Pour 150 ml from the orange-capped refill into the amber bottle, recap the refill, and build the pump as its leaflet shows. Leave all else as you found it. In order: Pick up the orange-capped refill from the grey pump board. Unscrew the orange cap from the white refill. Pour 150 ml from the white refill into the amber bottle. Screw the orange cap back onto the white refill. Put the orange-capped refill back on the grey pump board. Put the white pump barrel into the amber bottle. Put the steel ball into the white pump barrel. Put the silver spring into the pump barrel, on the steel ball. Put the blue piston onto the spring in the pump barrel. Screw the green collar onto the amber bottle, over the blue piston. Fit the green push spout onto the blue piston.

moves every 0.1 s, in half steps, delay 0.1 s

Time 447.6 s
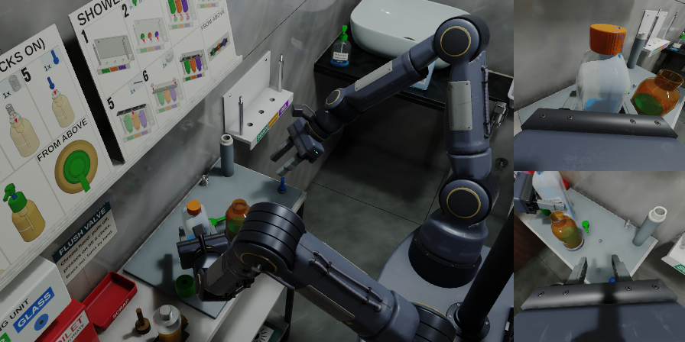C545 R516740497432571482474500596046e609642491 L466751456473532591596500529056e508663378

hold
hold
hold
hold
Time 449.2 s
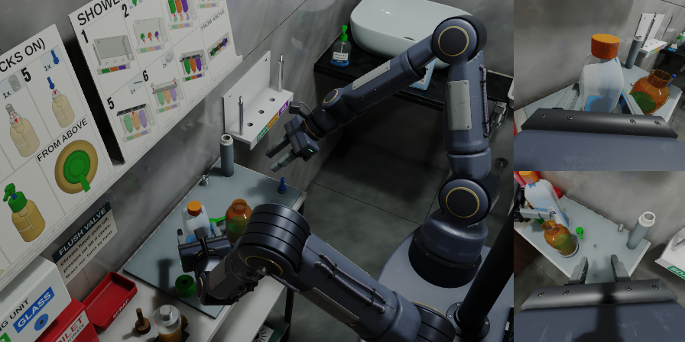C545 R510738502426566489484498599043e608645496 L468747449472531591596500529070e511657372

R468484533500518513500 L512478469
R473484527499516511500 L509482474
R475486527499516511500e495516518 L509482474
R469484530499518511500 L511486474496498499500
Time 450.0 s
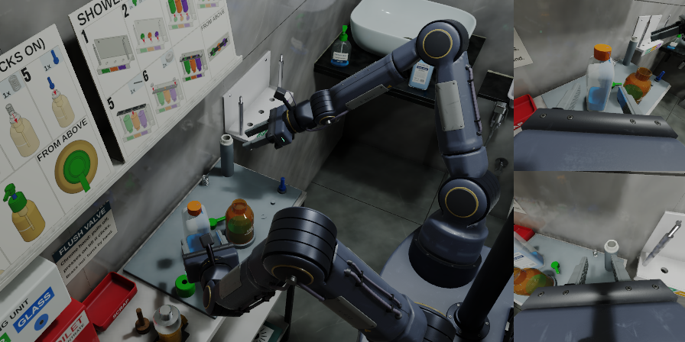C545 R494732516415551511513499599043e597647495 L472740438471539588595499531070e521648363

R462492532502522512500 L516496470467490487500e553460490
R477494520500514508500 L516498470467490487500
R490496509 L514496471467492489500
R497498503 L513498473472492490500
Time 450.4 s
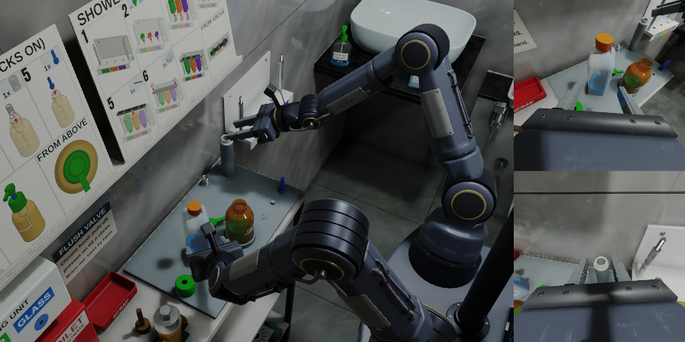C545 R486730523413545523525500597043e588648490 L475740431471562573592499538070e531641361

R502500499501502502500 L509498481479492492500
L507498488486494494500
hold
hold
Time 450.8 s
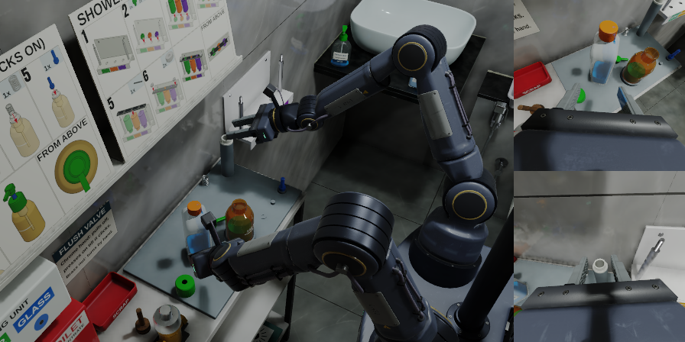C545 R486731523413544524526500596043e588648489 L476740428471571564591499542070e536638361

L501500498
hold
R499500498
R494510500
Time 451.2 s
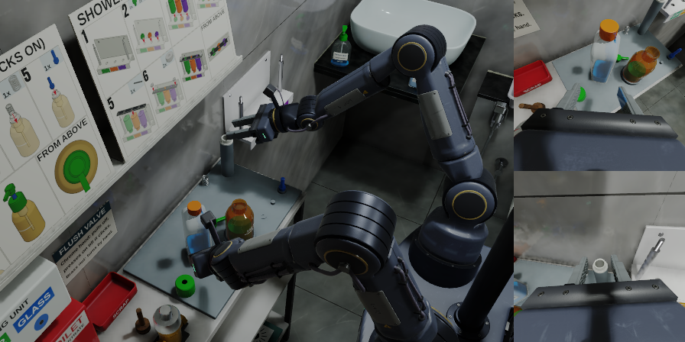C545 R486731523413544524526500597043e587648489 L476740428471571564591499542070e536638361

R486520502
R484526503
R486526502
R494522500
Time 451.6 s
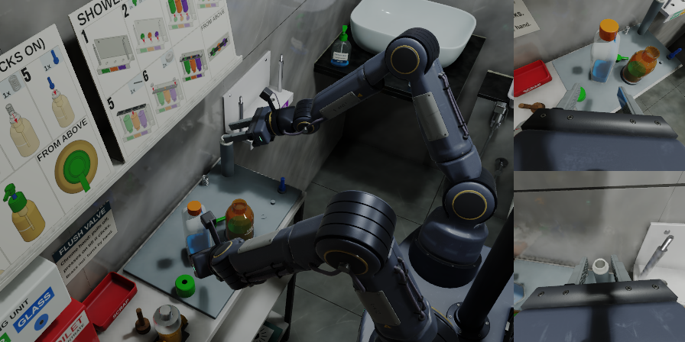C545 R483736523413544523526500597043e582651490 L476740428471571564591499542070e536638361

R498514501
hold
hold
R502498499500500500497
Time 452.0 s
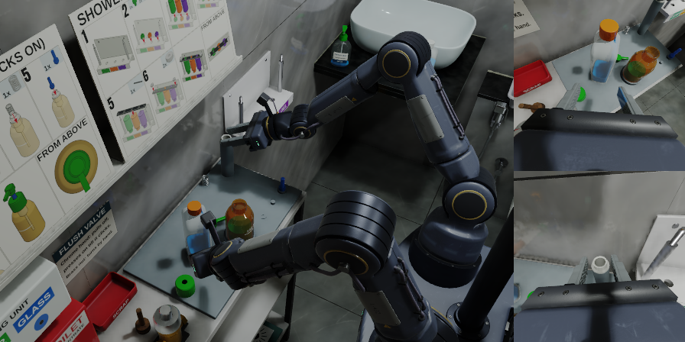C545 R482738523413544523526500597043e581652491 L476740428471571564591499542070e536638361

hold
hold
hold
R502498499500500500497
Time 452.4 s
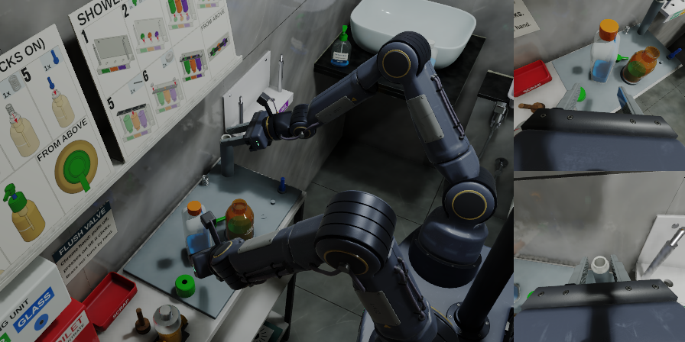C545 R482738524413544523526500597040e581652491 L476740428471571564591499542070e536638361

hold
R502498499500500500497
hold
R502498499500500500497
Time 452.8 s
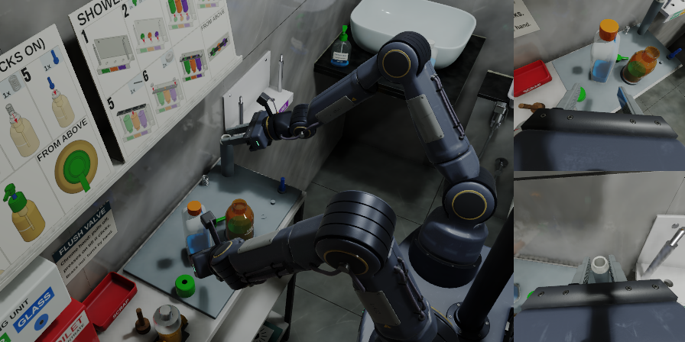C545 R482738524413544523526500597034e581652491 L476740428471571564591499542070e536638361

hold
R502498499500500500497
hold
R502498499500500500497
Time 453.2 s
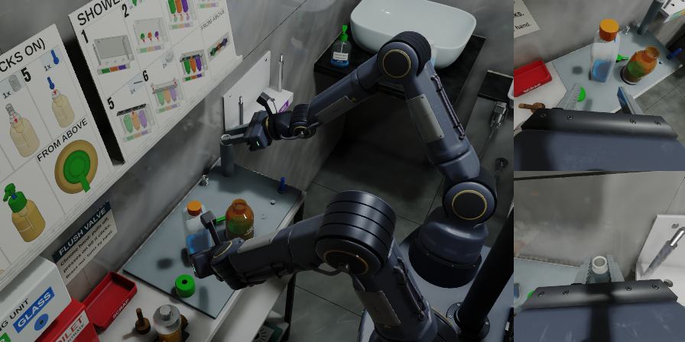C545 R482738524413544523526500597028e581652491 L476740428471571564591499542070e536638361

hold
R502498499501500502497
hold
R501500498500500500497
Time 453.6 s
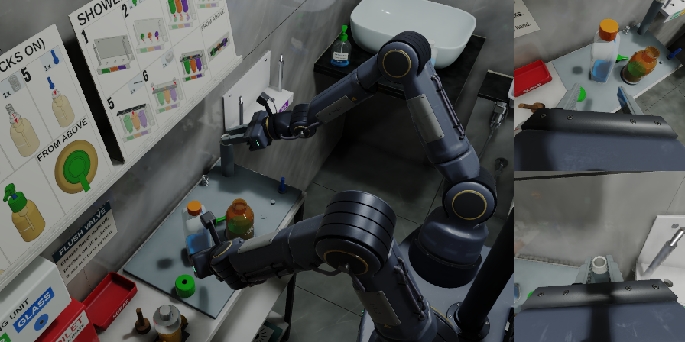C545 R482738524413544523526500597026e581653491 L476740428471571564591499542070e536638361

hold
hold
hold
R502478499
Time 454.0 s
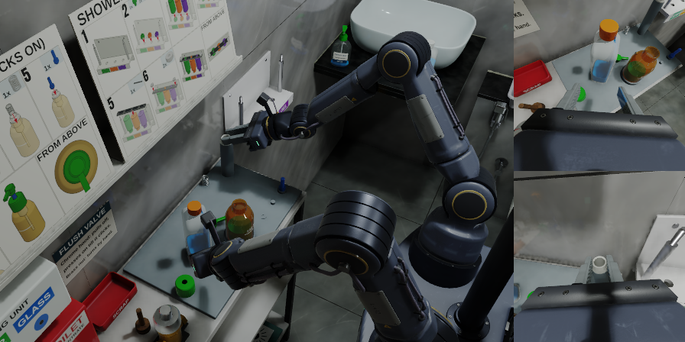C545 R482738524413544523526500597026e581653491 L476740428471571564591499542070e536638361

R502456499
R502434499
R503428497
R501420498
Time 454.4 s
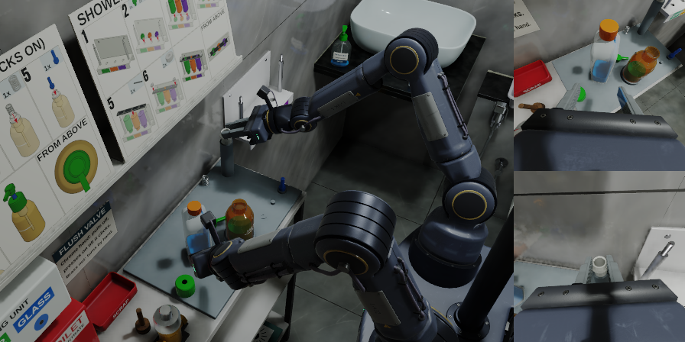C545 R482729524413544523526500597026e588648489 L476740428471571564591499542070e536638361

R502422499
R502424499
R503424495500498500500
R507436469500492500500
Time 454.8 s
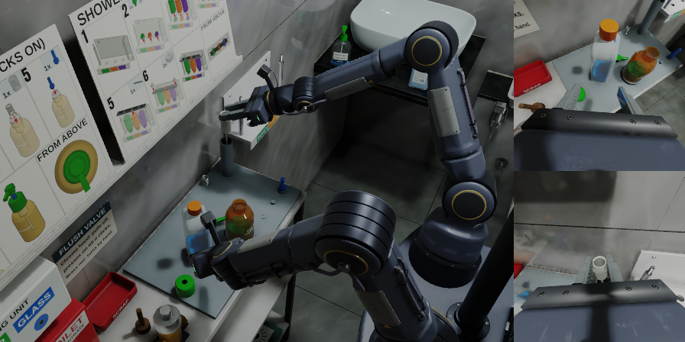C545 R482714524413544523526500597026e597644490 L476740428471571564591499542070e536638361

R511452440500486500500
R516470407500480500500
R518480388501476502500
R520486379501472502500
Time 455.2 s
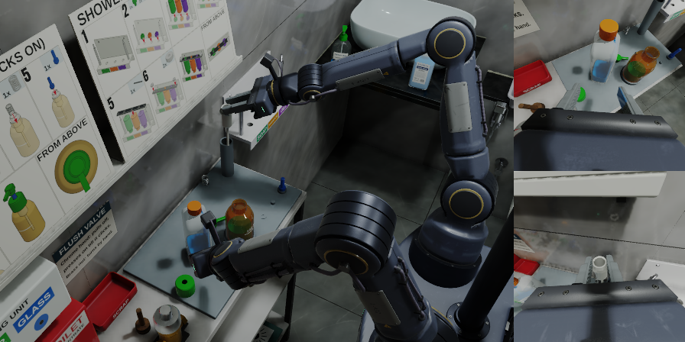C545 R485705510411544514516500599026e606641489 L476740428471571564591499542070e536638361

R520490379500472500500
R522494378500472500500
R521498377500470500500
R520504379500470500500
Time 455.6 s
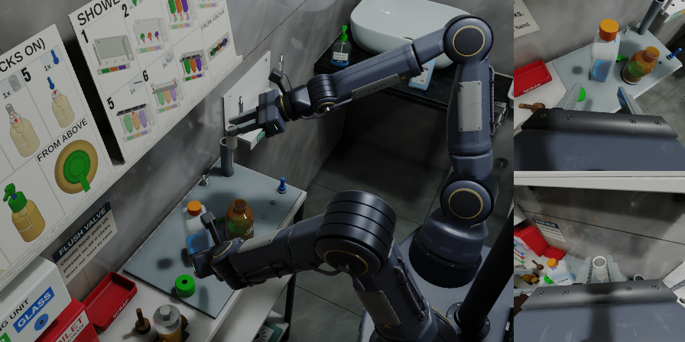C545 R489703486410544497496500600026e611640489 L476740428471571564591499542070e536638361

R520508394500472500500
R515508418500478500500
R511506447500484500500
R505504475
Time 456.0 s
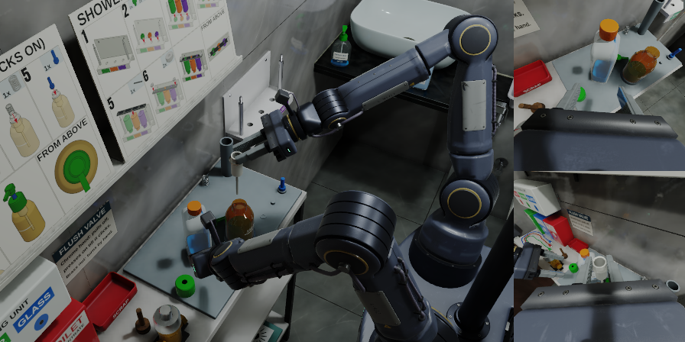C545 R492704466412544481479499598026e611641490 L476740428471571564591499542070e536638361

R503502491
hold
hold
hold
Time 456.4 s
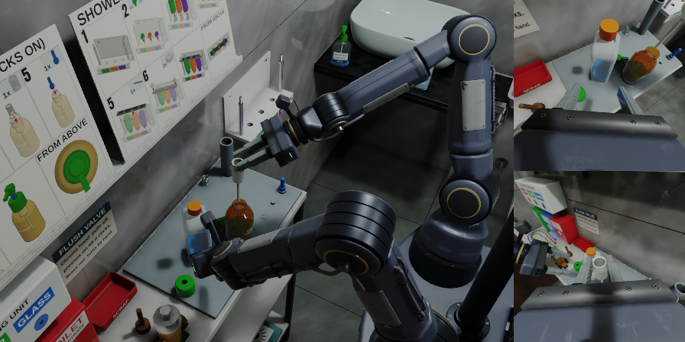C545 R492705464413544479477499597026e611641490 L476740428471571564591499542070e536638361

R502518499
R502540499
R503562497
R504572499
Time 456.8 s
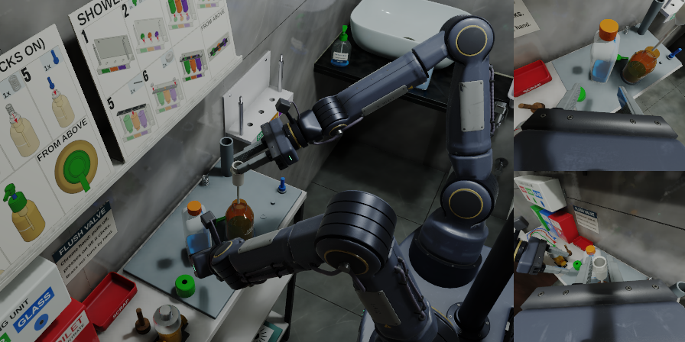C545 R492710464413544479477500597026e606640487 L476740428471571564591499542070e536638361

R504570501500500500500
R502560501
R502544501
R502534499
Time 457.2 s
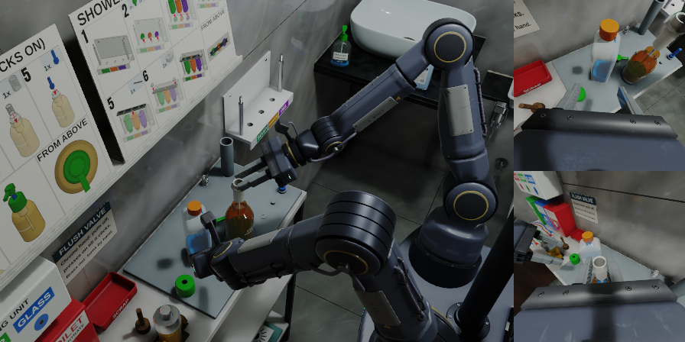C545 R492724464413544479477500597026e597642485 L476740428471571564591499542070e536638361

R504534499
R502540499
R502544499
R502538499
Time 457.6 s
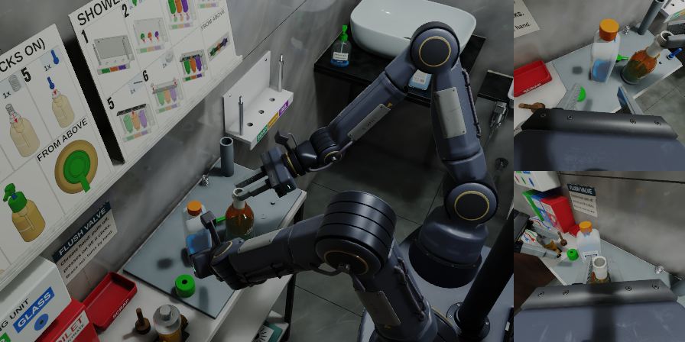C545 R492733465413544479477500597026e590645486 L476740428471571564591499542070e536638361

R504528499e478516511
R502518499500500500516e485514511
R502510499
hold
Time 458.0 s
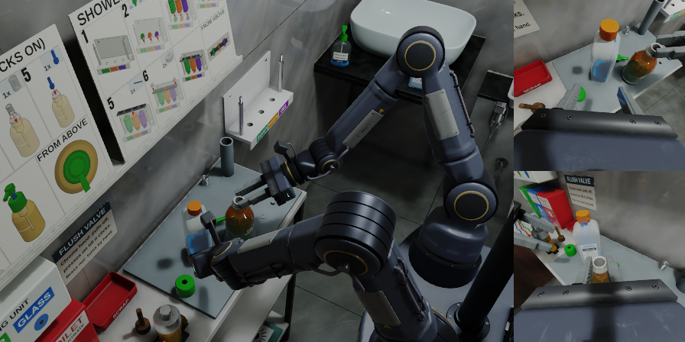C545 R492737465412544479477500597026e587647487 L476740428471571564591499542070e536638361

hold
hold
hold
hold
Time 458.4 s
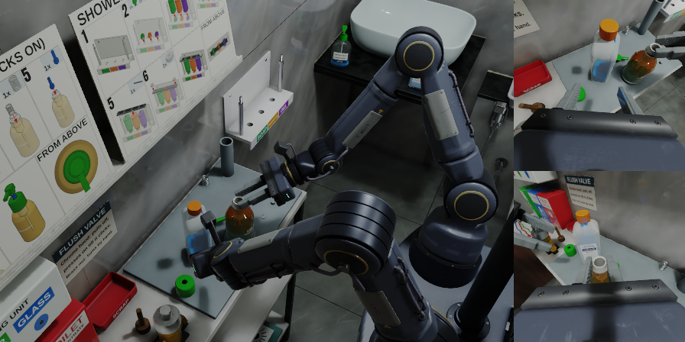C545 R492737465412543479477500597026e587647487 L476740428471571564591499542070e535638361

hold
hold
hold
hold
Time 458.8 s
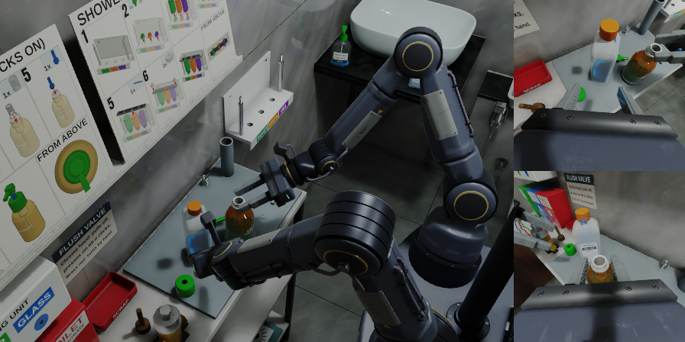C545 R492738464413544479477500597042e586647487 L476740428471571564591499542070e536638361

hold
hold
R502496499
R506482500
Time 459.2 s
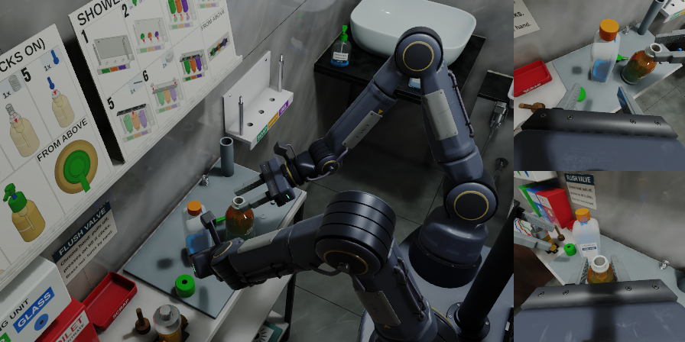C545 R492738464413544479477500597042e587647487 L476740428471571564591499542070e536638361

R513466502500500500497
R522456510499498498500
R525458522500496494500
R524480532503494491500
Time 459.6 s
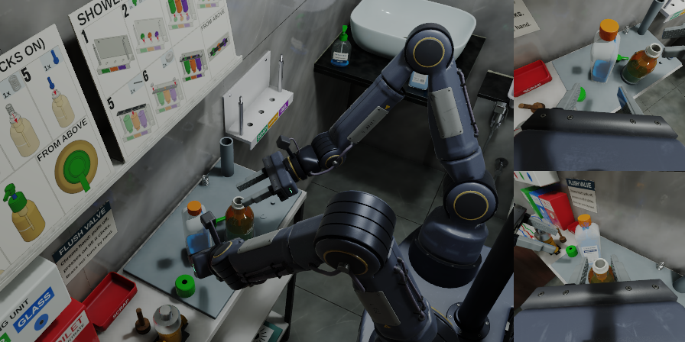C545 R495731466413545478476500597042e596643488 L476740428471571564591499542070e536638361

R517504537505492488497
R514518538504492486500
R513520542504492486497e520524544
R508534548504492486500e498520528
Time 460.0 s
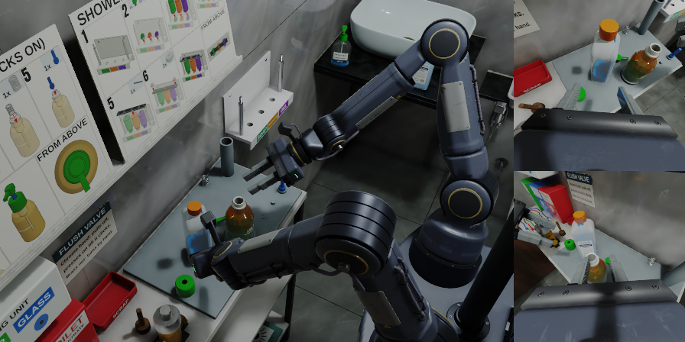C545 R498732473419553476471500596033e602646497 L476740428471571564591499542070e536638361

R497552553506490486500e468518512
R487572554507490481500
R480584550507488481500
R474584539506490484500
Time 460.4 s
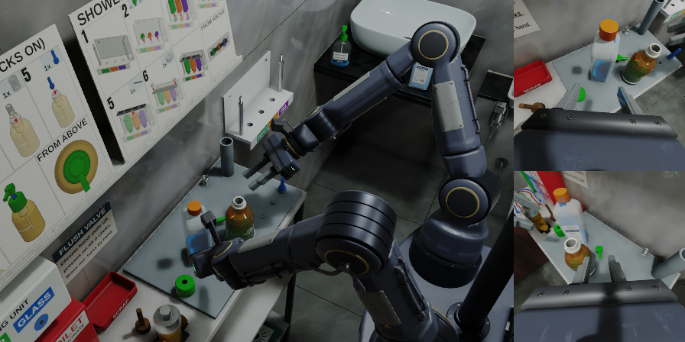C545 R497743485427563473465500594033e592651498 L476740428471571564591499542070e536638361

R471578528506492486500
R474562518505494490500
R480544510504496493500
R489524505
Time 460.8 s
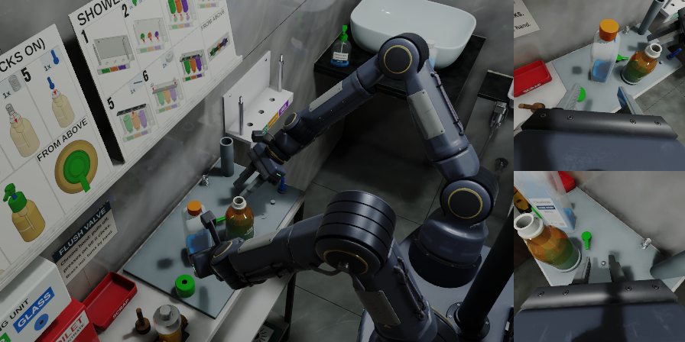C545 R491758490435570471459500591033e580659498 L476740428471571564591499542070e536638361

R496508501
R502502499500500500500
R502498499
hold
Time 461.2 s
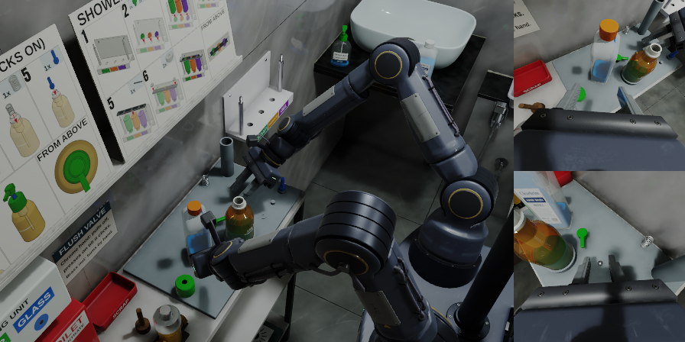C545 R490760490436571471459500591033e579660498 L476740428471571564591499542070e536638361

hold
hold
R497514497
R493528496
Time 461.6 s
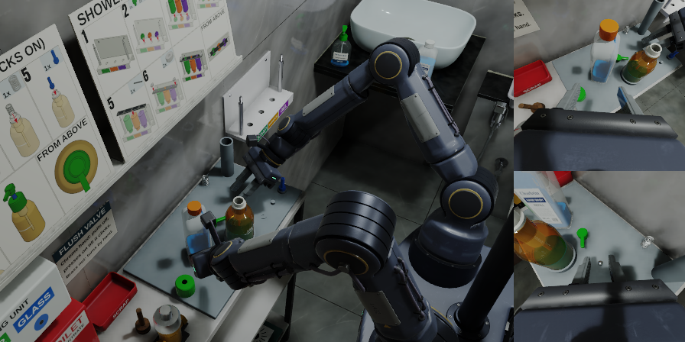C545 R490761491436571471459500591033e578660498 L476740428471571564591499542070e536638361

R490538495
R490534495
R494526495501502502500
R498518499
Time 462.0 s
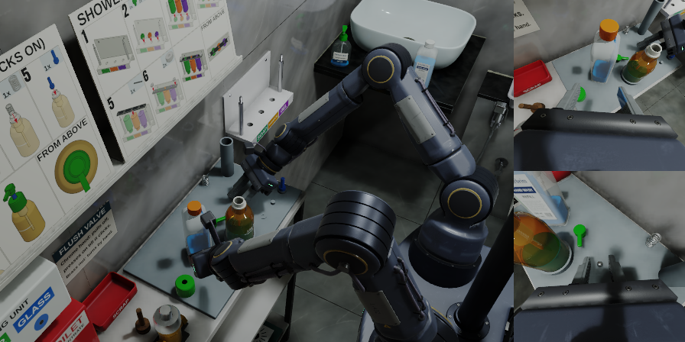C545 R487768490435571471459500591033e575666502 L476740428471571564591499542070e536638361

R501510498
hold
hold
R502498499500500500497
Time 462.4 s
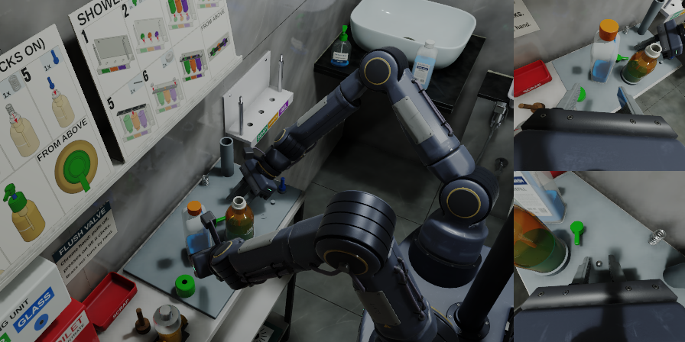C545 R487770490435570471460500591033e575668503 L476740428471571564591499542070e536638361

R502498499500500500496
hold
hold
R502498499500500500497
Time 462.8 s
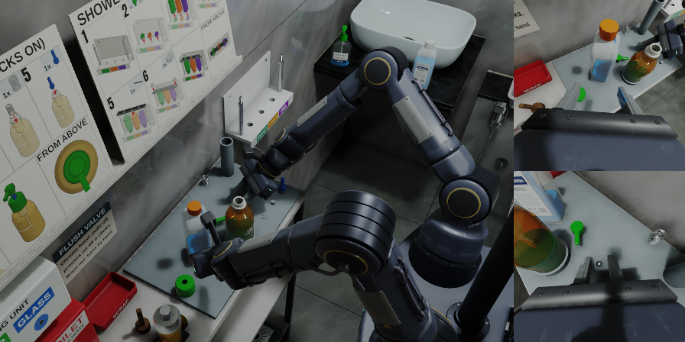C545 R487770490435570471460500591029e575668503 L476740428471571564591499542070e536638361

hold
R500498500500500500497
hold
R501498498500500500497
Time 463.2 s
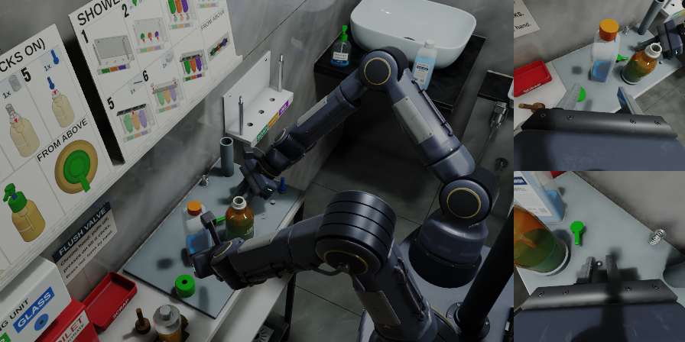C545 R487770490435571471460500591023e575668502 L476740428471571564591499542070e536638361

hold
R502498499500500500497
hold
R502500499500500500497
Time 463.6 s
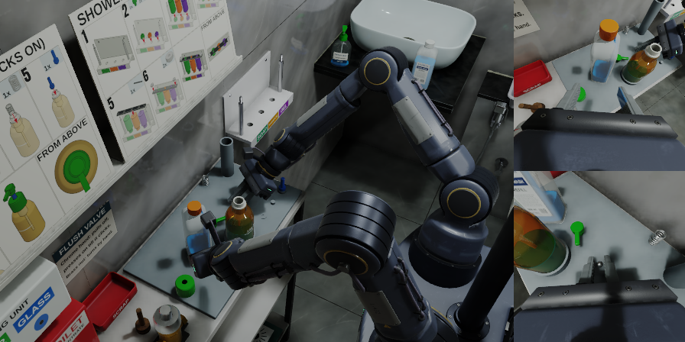C545 R487770490435571471459500591017e575667502 L476740428471571564591499542070e536638361

hold
R502498499500500500497
R502498499
R502498499501500502497
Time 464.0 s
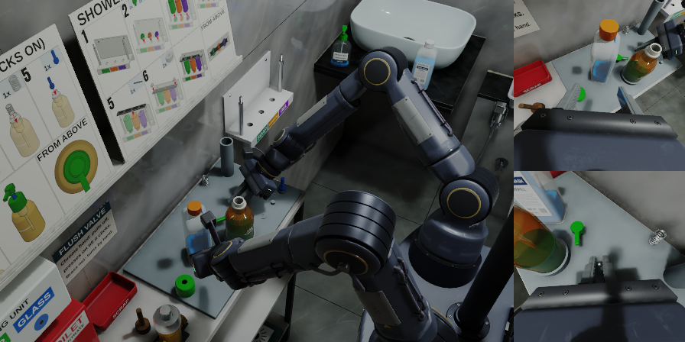C545 R487770490435571471459500591012e575667502 L476740428471571564591499542070e536638361

hold
R502498499500500500500
hold
hold
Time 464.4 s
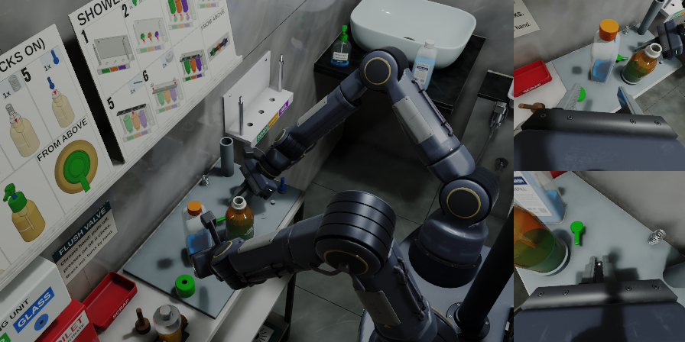C545 R487770490435570471460500591012e575668503 L476740428471571564591499542070e536638361

hold
R502482499
R504462499
R506442494
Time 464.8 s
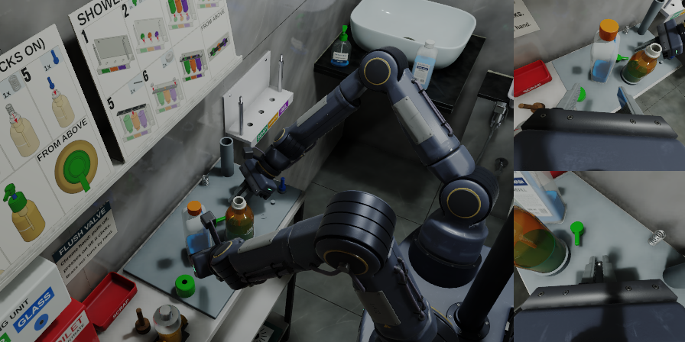C545 R487768490435570471459500591012e576665501 L476740428471571564591499542070e536638361

R510432486500498500500
R520422475500496500500
R527414465500496500500
R531410457500496500500
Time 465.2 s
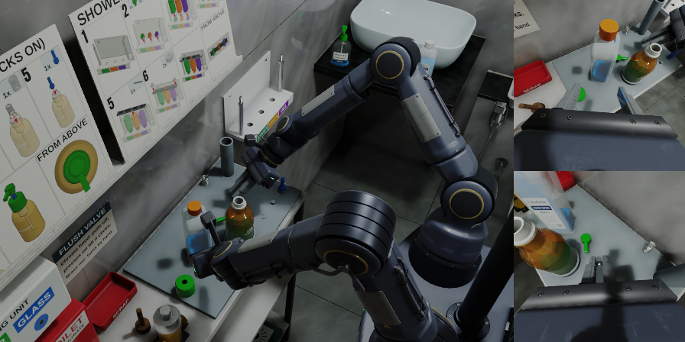C545 R490754486435570470458500591012e582653493 L476740428471571564591499542070e536638361

R532410455500494500500
R530418453
R525432457500496500500
R517450466
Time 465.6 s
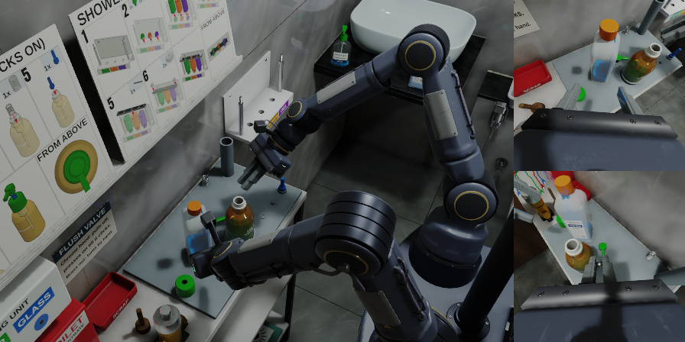C545 R496736477436570468456500590012e592643484 L476740428471571564591499542070e536638361

R510468478
R505484488500498500500
hold
R502498499
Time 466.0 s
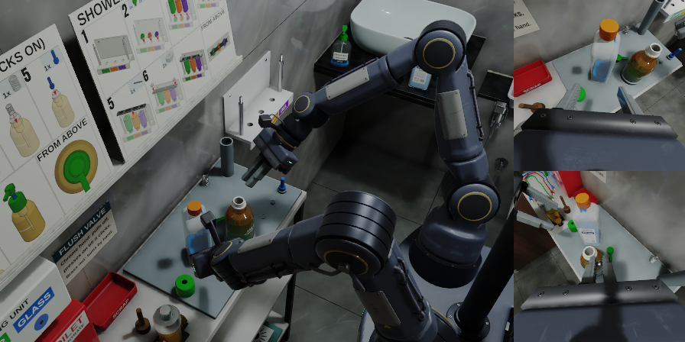C545 R497731473437570468454500589012e595640481 L476740428471571564591499542070e536638361

hold
hold
R490500482
R479504465
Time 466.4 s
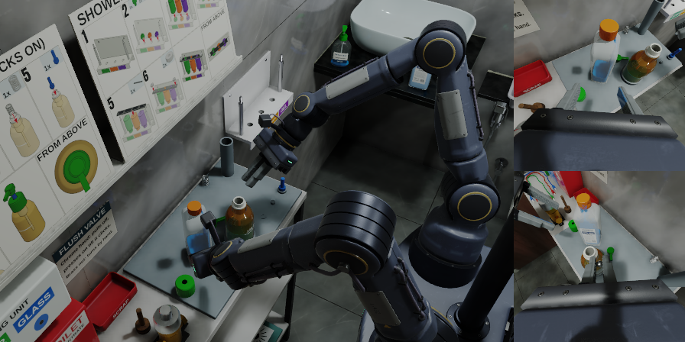C545 R497731472437570467454500589012e594641481 L476740428471571564591499542070e536638361

R473508452
R474510456
R486514473502500499500
R497518489499500498508
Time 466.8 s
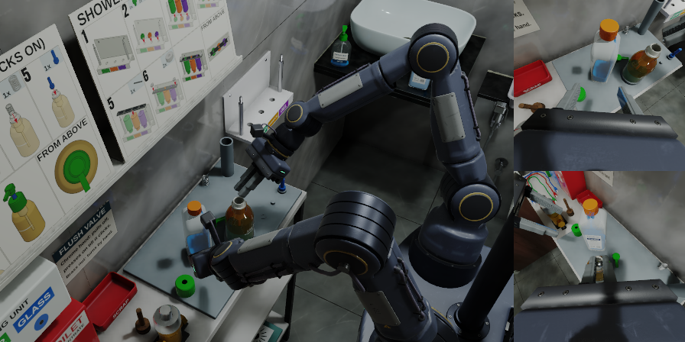C545 R492733465437570467454500589012e589642478 L476740428471571564591499542070e536638361

R501512498
R502504499500500500500
hold
hold
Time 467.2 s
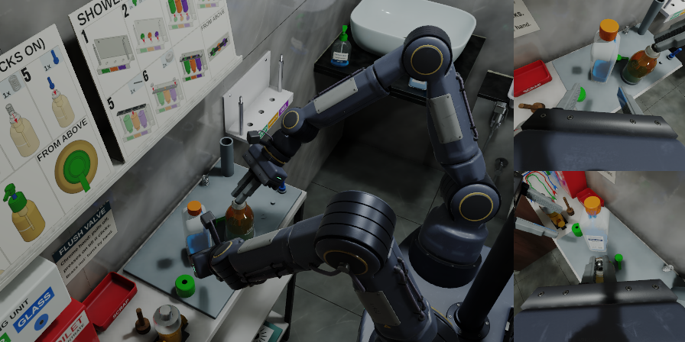C545 R491735464437571468454500589020e588642479 L476740428471571564591499542070e536638361

hold
hold
hold
hold
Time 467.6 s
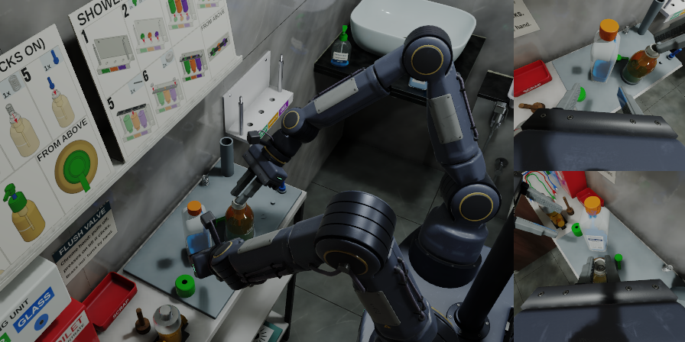C545 R491735464437571468454500589020e588642479 L476740428471571564591499542070e536638361

hold
hold
R504496501
R507480502
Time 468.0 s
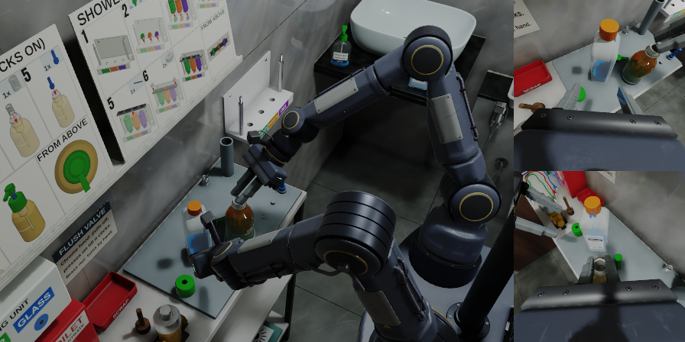C545 R491735464438571468454500589020e588642479 L476740428471571564591499542070e536638361

R508460506500502500521
R504452513500508500500
R497460524500516500500
R484480538500526500500
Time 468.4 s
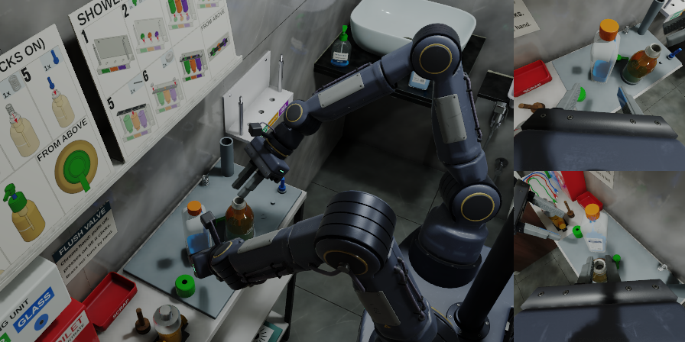C545 R492727467436571471459500591041e592639475 L476740428471571564591499542070e536638361

R475498547500536500500
R472514552500540500500
R472522552501542502500
R473530554501542502500
